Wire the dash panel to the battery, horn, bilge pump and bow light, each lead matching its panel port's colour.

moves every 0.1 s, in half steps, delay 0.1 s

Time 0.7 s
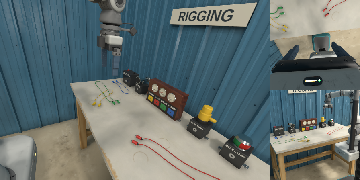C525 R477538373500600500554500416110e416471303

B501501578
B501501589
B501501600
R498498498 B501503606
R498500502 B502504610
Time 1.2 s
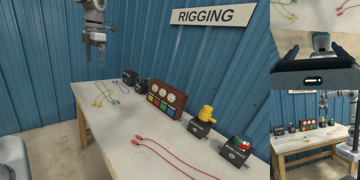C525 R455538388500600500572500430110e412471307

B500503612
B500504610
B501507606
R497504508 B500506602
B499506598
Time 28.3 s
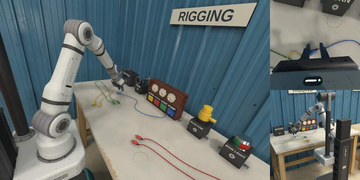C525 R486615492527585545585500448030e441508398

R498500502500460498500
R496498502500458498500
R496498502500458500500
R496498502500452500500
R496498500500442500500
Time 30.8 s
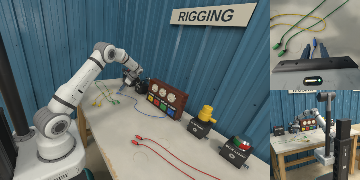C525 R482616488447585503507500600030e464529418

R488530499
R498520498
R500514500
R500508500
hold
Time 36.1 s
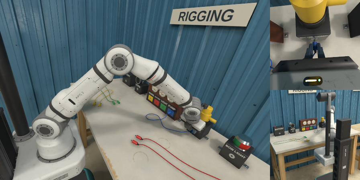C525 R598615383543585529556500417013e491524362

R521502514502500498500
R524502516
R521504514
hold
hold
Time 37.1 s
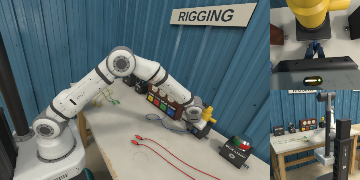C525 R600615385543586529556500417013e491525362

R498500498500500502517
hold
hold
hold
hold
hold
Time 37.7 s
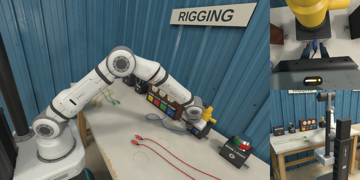C525 R600615384542586529556501417030e491525362

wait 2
R489476493500502500500
R475452486500508500500
R447430489500520498500
R422426501500532500500
R400436525500540500500
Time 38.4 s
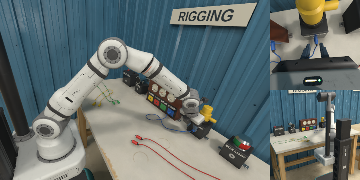C525 R590603383546586523545500410030e478514362

R390458544500542500500
R389480561500540500500
R393492564500540502500
R398500568500540502500
R402506569500540500500
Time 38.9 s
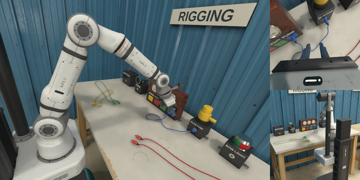C525 R562597398552585505509500400030e454503368

R400508572500542500500
R396510572500544502500
R394512574500544502500
R395512576500544500500
R393512576500544500500
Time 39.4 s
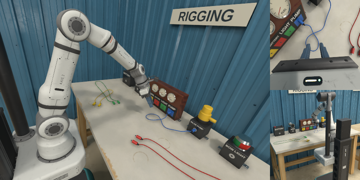C525 R535599418550585485471500404030e444502376

R391512576500544500500
R391514576500544502500
R389516577500544502500
R389518577500544502500
R389520577500544502500
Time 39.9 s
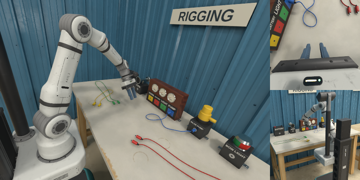C525 R509602436543584468440500420030e442504387

R394528574502542502500
R398536570502540502500
R422542551500534502500
R452546529500524502500
R479534510500514502500
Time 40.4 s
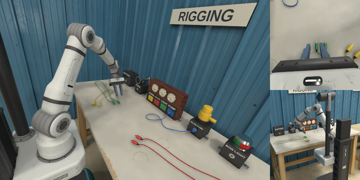C525 R485612454530584455416501445030e440512406

R492514503
hold
hold
R508520495
R513540489
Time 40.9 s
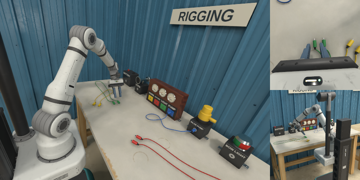C525 R484615454528585455415500447030e441514408

R511542489
R505532491
R502522496
R502514498
R500506500
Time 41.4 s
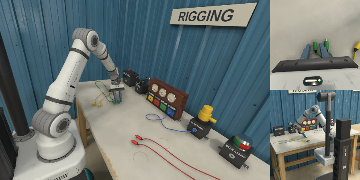C525 R486623452528585455415500448030e443516411

hold
hold
R500500500500500502470
hold
hold
hold
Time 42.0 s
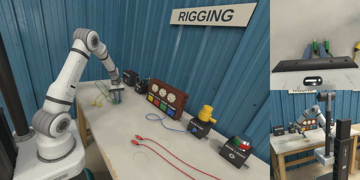C525 R486623452527585455415499448019e443516411

hold
hold
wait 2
R502474500500492500500
R508446499500480500500
R529420489502462500500
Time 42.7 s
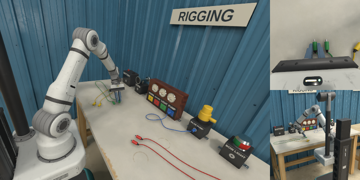C525 R486618452530585457419499442014e442513408

R556412479500446498500
R585426464500436498500
R604450454500434500500
R616474449500432500500
R620488449500432498500
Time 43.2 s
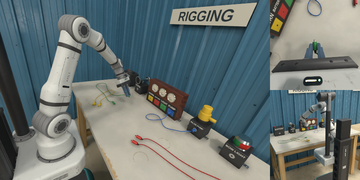C525 R509602442548585480462500408014e440504386

R618500451500432498500
R616510455500434498500
R607516464502440498500
R596522473502446500500
R587524482500450500500
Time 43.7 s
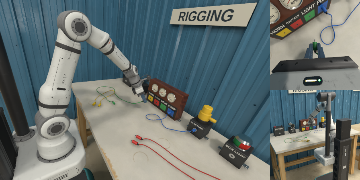C525 R537605431552585510518500402014e447503377

R576528493500456500500
R566530500500460498500
R559532505500464498500
R551532509500468498500
R540530514500474498500
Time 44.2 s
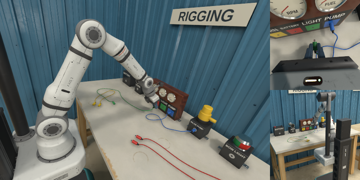C525 R554613431546585527550500414014e462508379

R521520512500484498500
hold
hold
hold
hold
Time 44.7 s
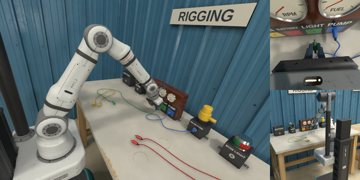C525 R557615432544585530556500417014e465510380

hold
R511500509500500502500
R522500516
R524500518
R519500514
R517498512
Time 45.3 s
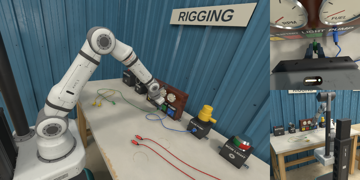C525 R561615435543585530556500417014e469512382

R517500512
R517500512
R519500514
R522502518
R524504518
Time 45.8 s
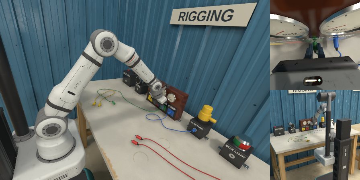C525 R564615437543586529556500417014e471514384

hold
hold
R509502507502500498500
R500500502500500500500
R498500500
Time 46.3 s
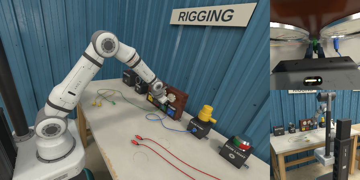C525 R564615437542586529556500417014e471514384

hold
hold
R498500500500500500516
hold
hold
hold
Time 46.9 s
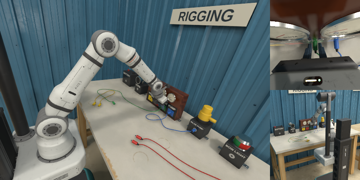C525 R564615437542586529556500417025e471514384

hold
hold
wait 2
R491478491500502500500
R476456484500508500500
R454438480500524500500
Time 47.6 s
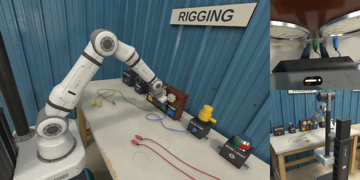C525 R562611436543586528554500416030e468512382

R434436484500540500500
R419446491500548500500
R410462500500550500500
R404476509500552500500
R391486516500556500500
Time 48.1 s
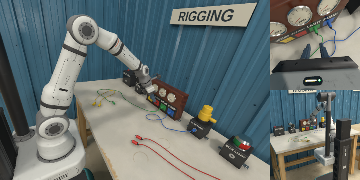C525 R543599434550586511521500402030e452504379

R381496519500560500500
R378506523500562500500
R378512527500562500500
R376518530500562502500
R374522530500562502500
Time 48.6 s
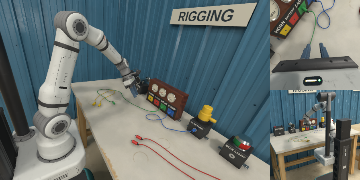C525 R513599441550585483468500405030e440503383

R374528530500564502500
R378534529500562502500
R386540527498558502500
R403544519498552502500
R435546510500538502500
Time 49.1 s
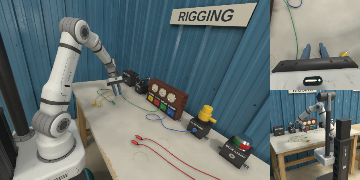C525 R482607448535585460424501435030e437507397

R466540501500524502500
R486522499
R496508500500504502500
hold
hold
